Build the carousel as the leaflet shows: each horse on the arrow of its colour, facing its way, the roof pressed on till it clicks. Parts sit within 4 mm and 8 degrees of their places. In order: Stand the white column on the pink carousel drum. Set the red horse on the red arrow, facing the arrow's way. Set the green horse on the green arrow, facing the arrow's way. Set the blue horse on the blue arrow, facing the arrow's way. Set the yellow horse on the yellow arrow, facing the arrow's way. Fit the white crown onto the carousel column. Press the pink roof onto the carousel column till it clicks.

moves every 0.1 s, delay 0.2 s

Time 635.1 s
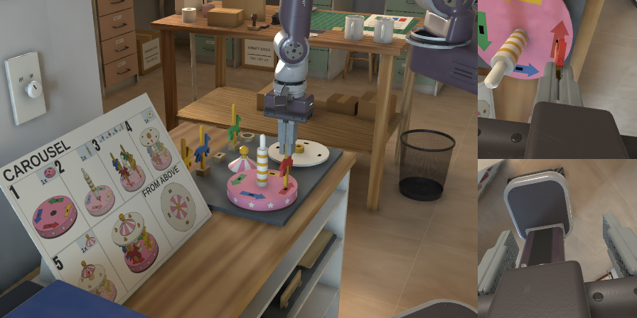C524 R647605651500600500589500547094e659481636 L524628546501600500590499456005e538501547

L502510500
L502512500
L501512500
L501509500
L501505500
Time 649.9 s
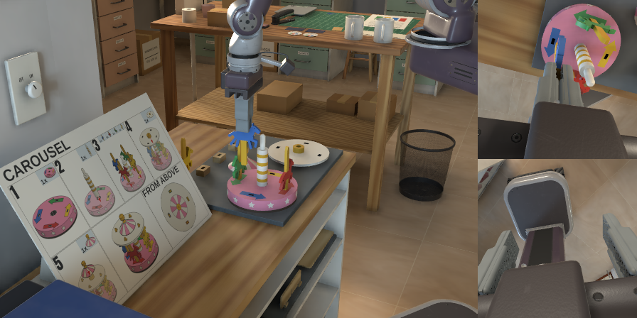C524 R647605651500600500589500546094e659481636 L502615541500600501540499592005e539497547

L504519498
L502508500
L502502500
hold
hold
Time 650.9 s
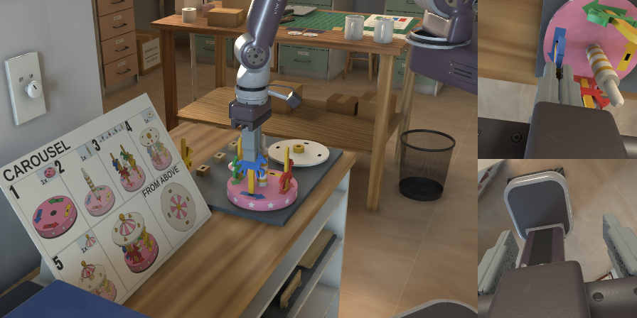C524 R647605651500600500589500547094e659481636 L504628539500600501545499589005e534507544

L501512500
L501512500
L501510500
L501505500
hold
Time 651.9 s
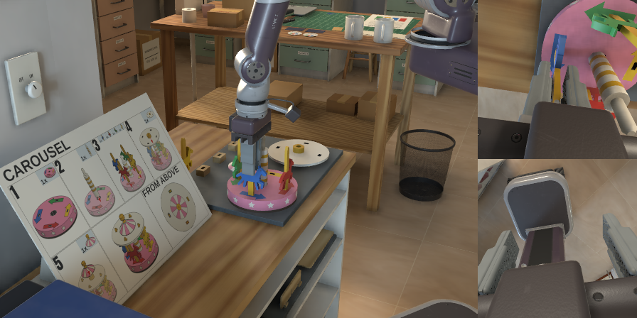C524 R647605651500600500589500547094e659481636 L504635539500600500545500589024e532513544

hold
hold
hold
L501489500
L501478500
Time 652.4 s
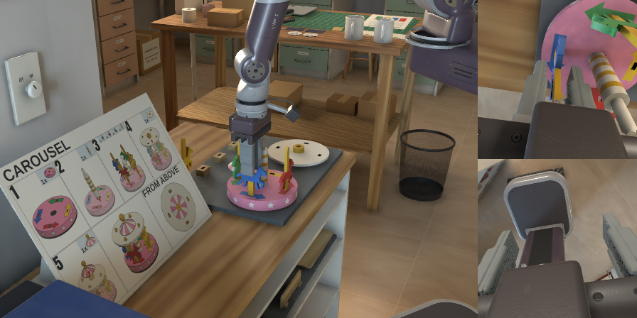C524 R647605651500600500589500546094e659481636 L504635539500600500545500589024e532513544

L500467501500499500500
L497463506500496500500
L487470518500484500500
L477481530500470500500
L471491533500460500500
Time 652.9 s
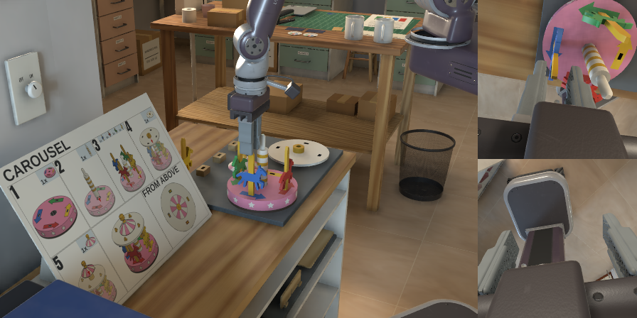C524 R647605651500600500589500546094e659481636 L503622541500600500540500592024e536504545

L470497530501455500500
L470499524501453500500
L469499520501453501500
L465498516501453501500
L462499512501454501500
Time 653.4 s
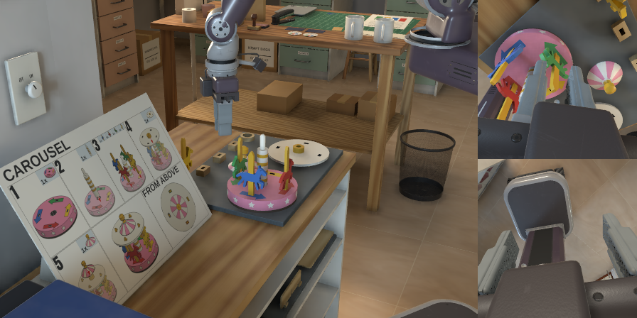C524 R647605652500600500589500547094e659481636 L487619556501600500466500594024e532506555

L462501508500460501500
L465503506500468501500
L475506503500480501500
L486508501500490502500
L495506500
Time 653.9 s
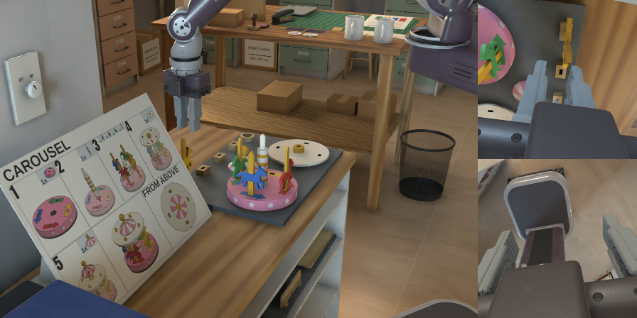C524 R647605652500600500589500546094e659481636 L468620562501600500413501550024e525519559

hold
hold
L501499499500500500500
L501499499
hold
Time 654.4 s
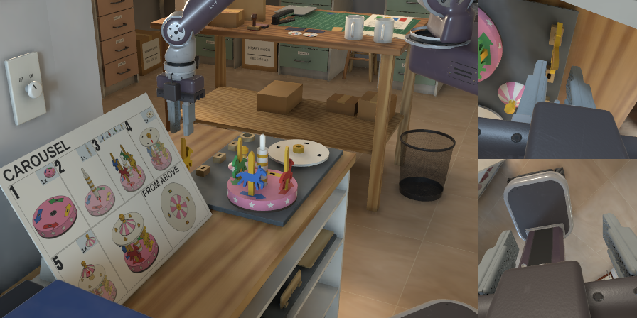C524 R647605652500600500589500546094e659481636 L466622562499600500411500545024e523525559

L502499499
L502506499
L503514499501500500500
L502522499
L501526499
L501524500
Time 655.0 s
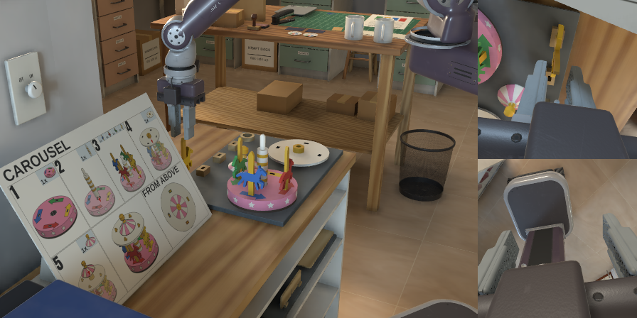C524 R647605652500600500589500547094e659481636 L466625562500600500411500545024e523527559

L501519500
L501510500
L502505500
hold
hold
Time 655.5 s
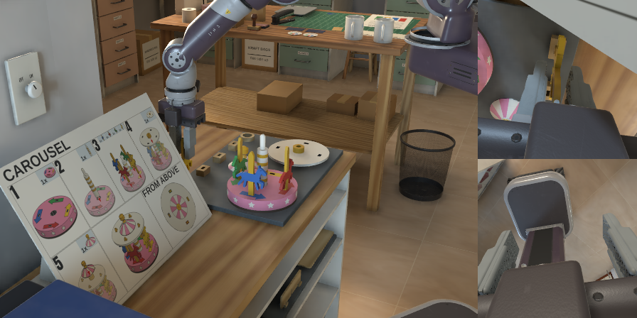C524 R647605652500600500589500546094e659481636 L466637562500600500411500545024e521537559

L501498499500500500476
hold
hold
hold
hold
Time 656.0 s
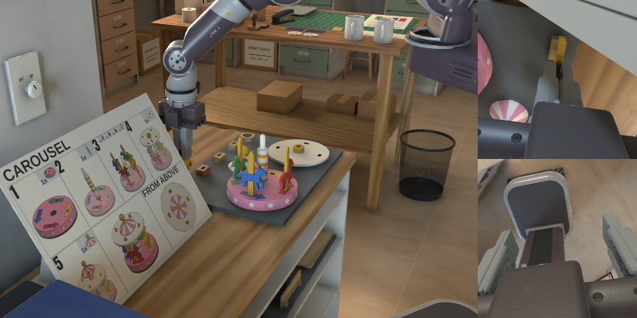C524 R647605652500600500589500547094e659481636 L466637562500600500411500545005e521537559

hold
L501488500
L502476501
L506464504500498500500
L513459509500493500500
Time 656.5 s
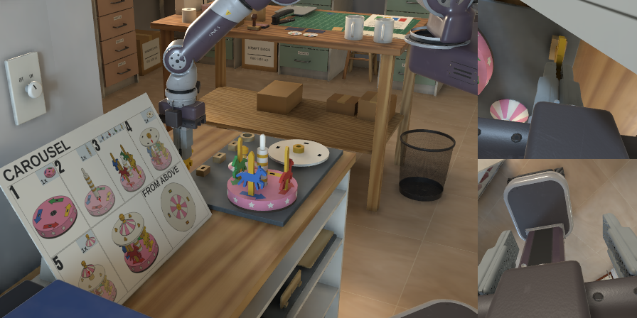C524 R647605652500600500589500547094e659481636 L466636562500600500411500545005e522536559

L528463520500481500500
L543473529501468499500
L549485529501458499500
L549494522501453499500
L549499511501451499500
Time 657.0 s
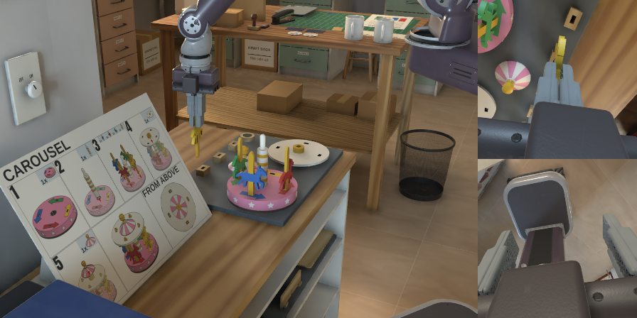C524 R647605652500600500589500547094e659481636 L476619570499600500402499520005e528513563

L549501501501450499500
L551502489501450499500
L552505481500453499500
L548511477500462499500
L538517479500475499500
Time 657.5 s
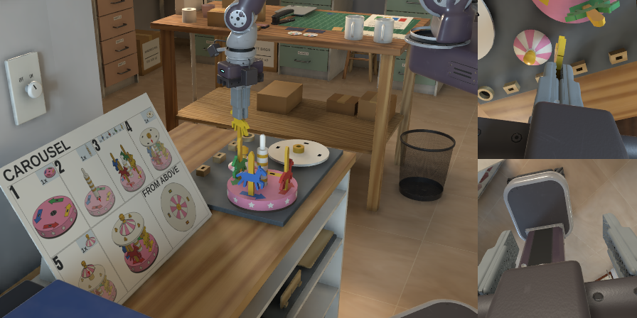C524 R647605652500600500589500547094e659481635 L501618574500600500422500438005e538500566

L524519485500486499500
L512515493500494499500
L505509497
hold
L501499500500500501500
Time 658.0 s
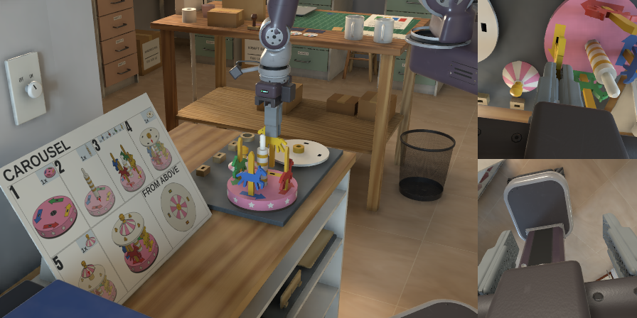C524 R647605651500600500589500546094e659481636 L518625565501600500455501411005e539501562

hold
hold
L501502500
L501506500499500500500
L501507500
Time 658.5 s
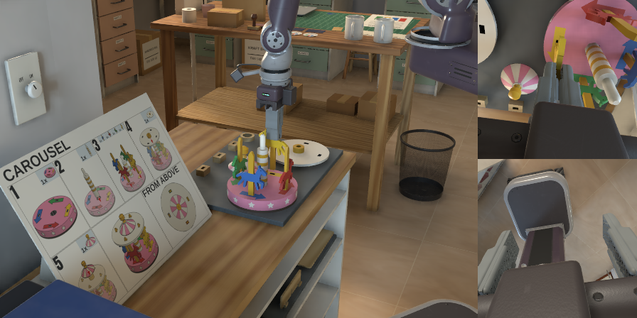C524 R647605652500600500589500547094e659481636 L518626565501600500455501411005e539502562

L501507500
L501510500
L501512499
L501512499
L501509500
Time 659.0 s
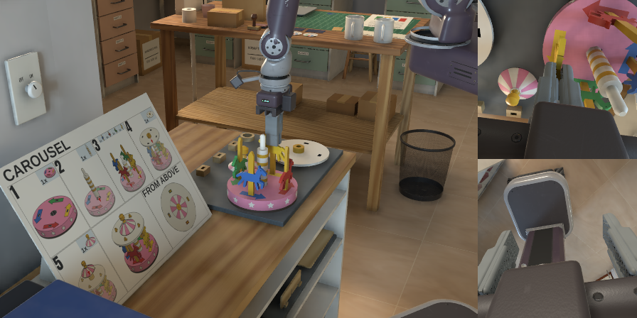C524 R647605652500600500589500547094e659481636 L518631565501600499455500411005e537506563

L501505500
hold
hold
L501499499500500500519
hold
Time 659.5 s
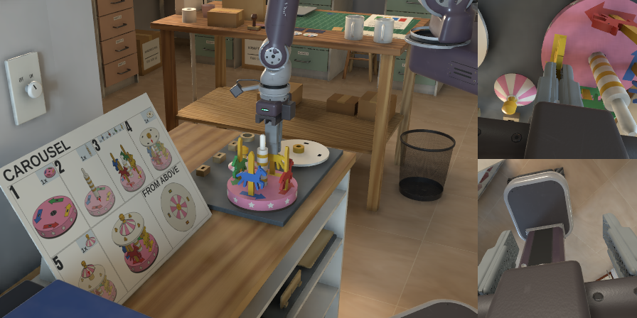C524 R647605652500600500589500547094e659481636 L518635565501600499455500411005e535510563

hold
hold
L502499500
hold
hold
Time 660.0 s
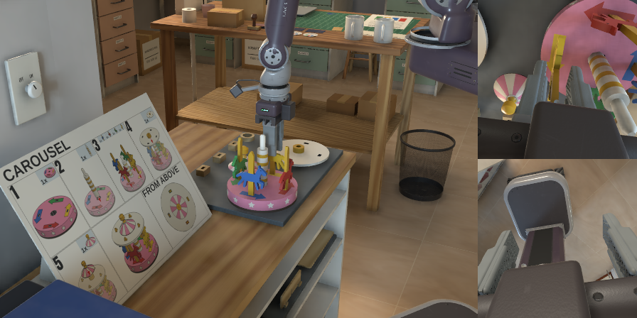C524 R647605652500600500589500547094e659481636 L518635565501600499455500411024e535510563

hold
L501489500
L501478500
L502466500
L503460503500502500500
L509465516500510500500
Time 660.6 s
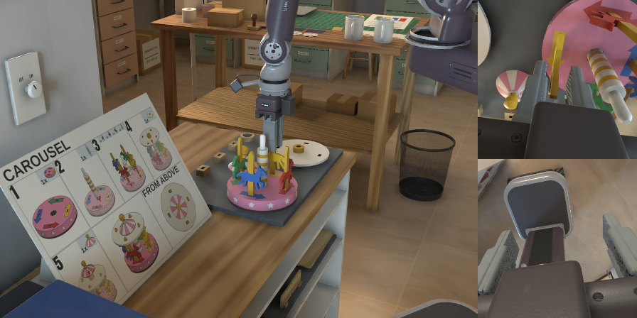C524 R647605652500600500589500547094e659481636 L518631565501600499455500411024e537506563

L515476530500520500524
L520491540500532500500
L522502546501541499500
L523512548501546499500
L523518547501546499500
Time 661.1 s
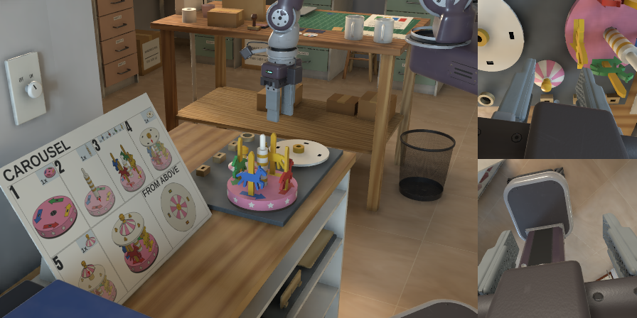C524 R647605651500600500589500546094e659481636 L522617573500600499438499421047e546494570

L522526545501542500500
L521533542501536500500
L517537532501526500500
L512537521501515500500
L506529511
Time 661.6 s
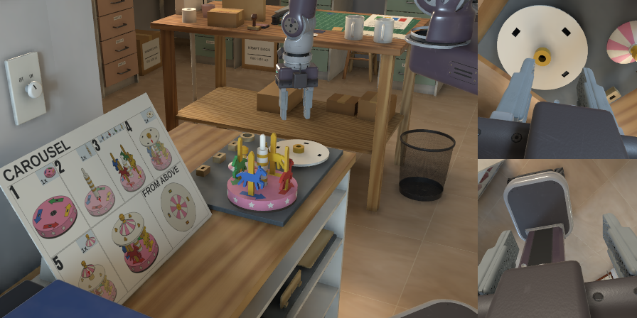C524 R647605652500600500589500547094e659481635 L534628599500600499400500493048e549503589

L503519505501502500500
L502509501
hold
hold
L501508500501500501500
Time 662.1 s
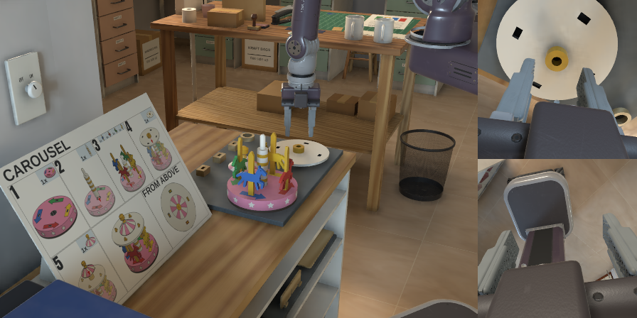C524 R647605652500600500589500547094e659481635 L537641605501600499400501507048e547515596

L502516501
L502520500
L500519500
L500516499
L501510499
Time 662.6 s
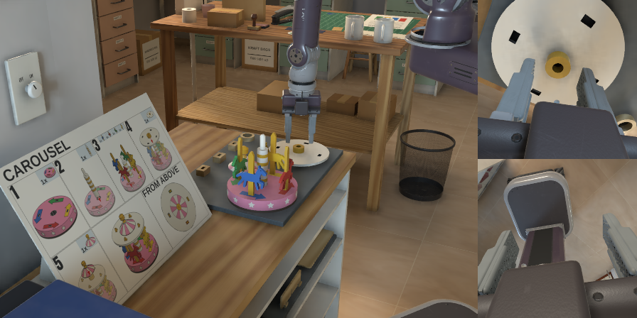C524 R647605652500600500589500546094e659481635 L537647605500600500400500507048e546521598

L501505500
hold
hold
L501499500500500500460
L501499499500500500460
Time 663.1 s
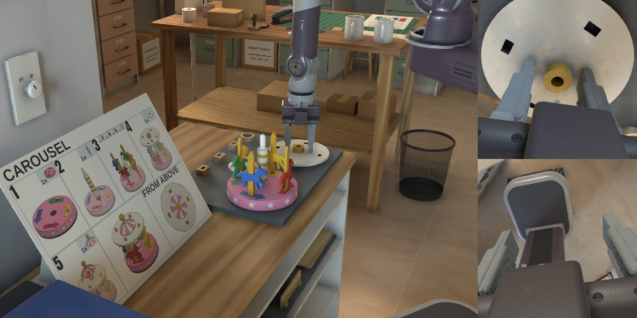C524 R647605652500600500589500547094e659481635 L537653605500600500400500507048e545526598

L501499499500500500463
hold
hold
hold
L500489499
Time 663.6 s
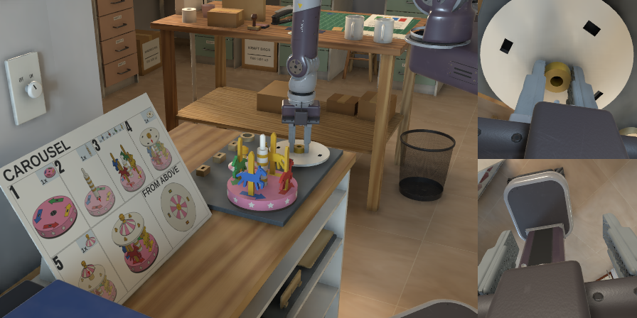C524 R647605652500600500589500547094e659481635 L537653605500600500400500507027e545526598

L500476498
L498460493
L495450486500500500500
L490445477
L487446469
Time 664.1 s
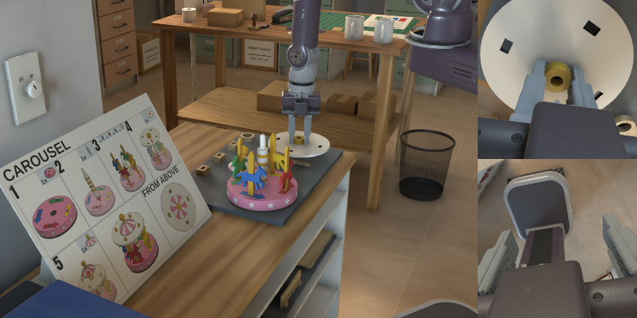C524 R647605652500600500589500547094e659481635 L536644604500600500400500507027e547517596

L483451460
L480457454
L477465448
L475472445
L473480441
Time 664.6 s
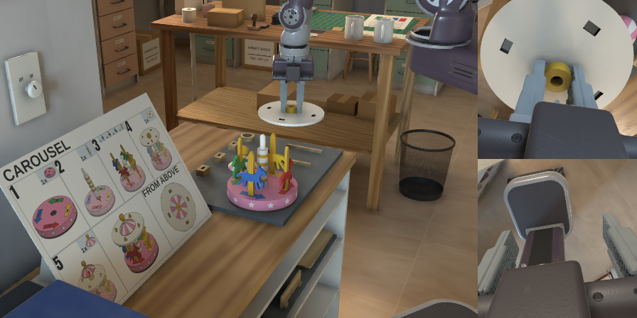C524 R647605652500600500589500546094e659481636 L528617587500600502400500507027e550494577

L473487441
L477499446
L481508457
L488513472
L494513486
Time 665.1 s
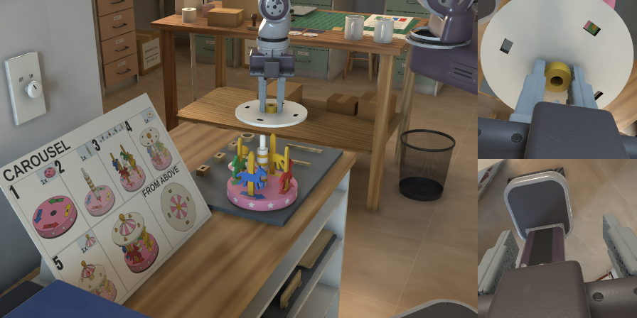C524 R647605651500600500589500546094e659481636 L515609559500600502400500507027e547489557

L499509495
L501503499
hold
hold
L501502500
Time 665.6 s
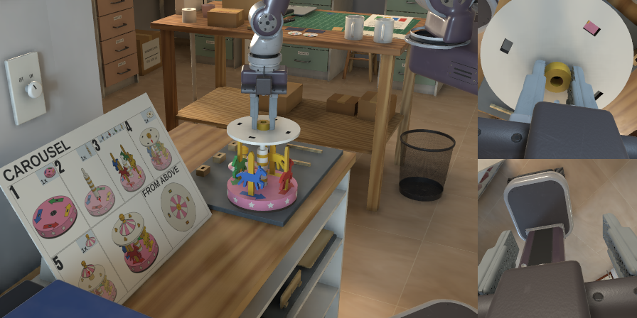C524 R647605652500600500589500547094e659481636 L511615552500600501400500507027e543494552

L500506500499500499500
L500508500
L501509500500500500500
L502510500
L502511500
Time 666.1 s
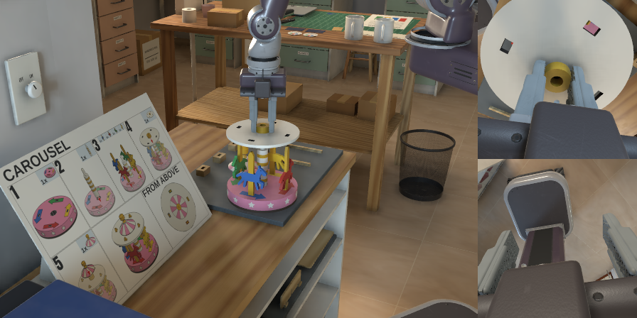C524 R647605651500600500589500547094e659481636 L511617552501600500400501507027e541496553

L501511500
L501510500
L501509500
L501507500
hold
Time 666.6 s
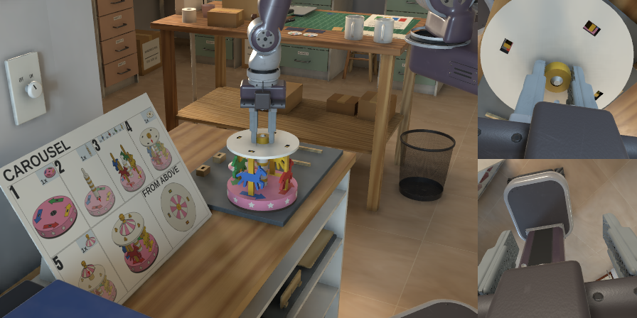C524 R647605651500600500589500546094e659481636 L511623552501600501400501507027e538501553

L501500499
hold
hold
L501500500500500500521
hold
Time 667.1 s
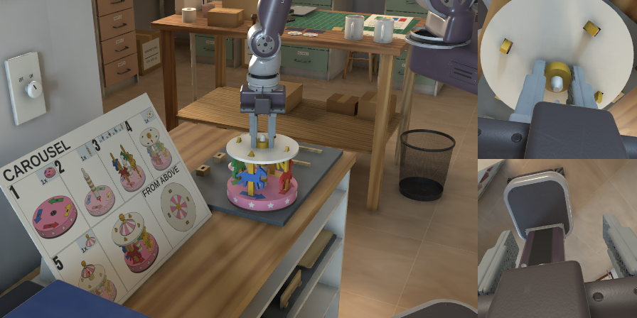C524 R647605652500600500589500546094e659481636 L511626552501600501400501507027e537503552

L502499500
hold
hold
hold
hold
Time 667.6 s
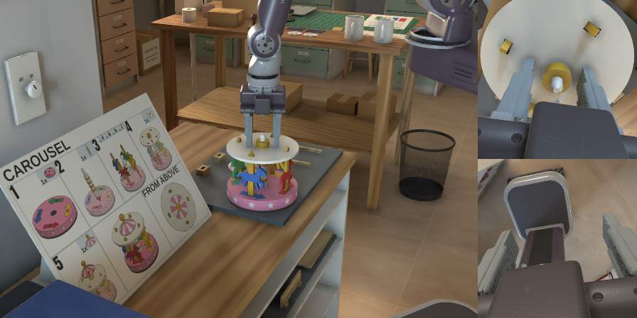C524 R647605651500600500589500547094e659481636 L511626552501600501400501507048e537503553

L501489500
L500480504
L496479520
L491484537500500500494
L487492551
L485501559500500500500
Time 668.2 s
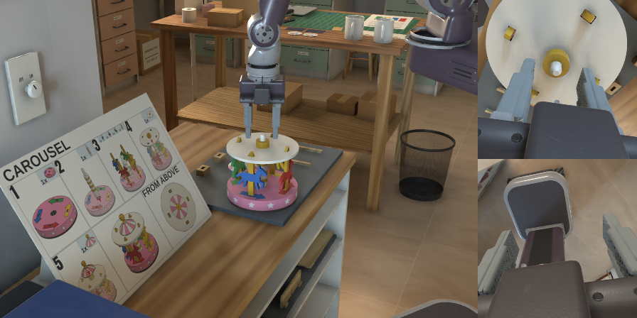C524 R647605651500600501589500546094e659481636 L510620555501600501400501507048e540499555

L485516558
L488529551
L491538538
L495539523
L498532511
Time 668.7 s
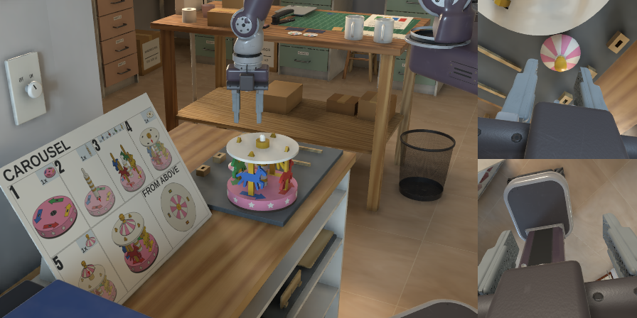C524 R647605652500600500589500547094e659481635 L503624583501600499400501507042e536506573

L500521504
L501510501
hold
hold
hold
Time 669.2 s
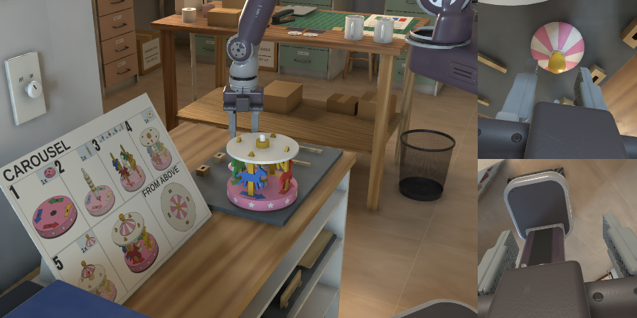C524 R647605651500600500589500547094e659481635 L501639590501600500400501507042e532519579

L501507500500500501500
L501516501
L501521501
L501520500
L501516500
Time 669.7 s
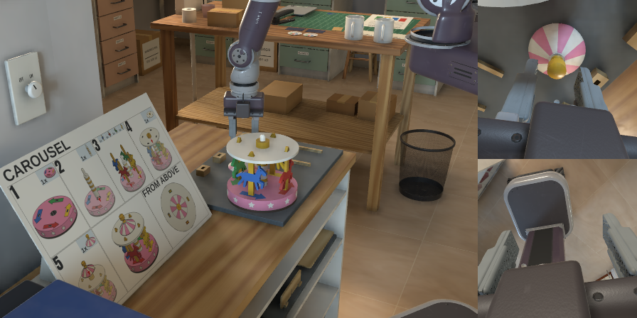C524 R647605652500600500589500547094e659481635 L501643590500600500400500507042e532522579

L501510500
L501505499
L501501499
hold
L501499500500500501460
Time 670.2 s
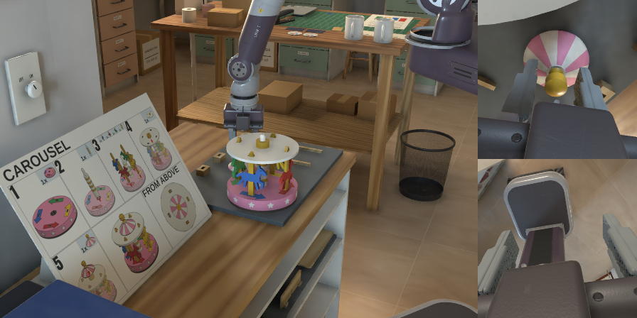C524 R647605652500600500589500547094e659481635 L501650590500600500400500507042e530530580

L501499500500500500460
L502499500500500500472
hold
hold
hold
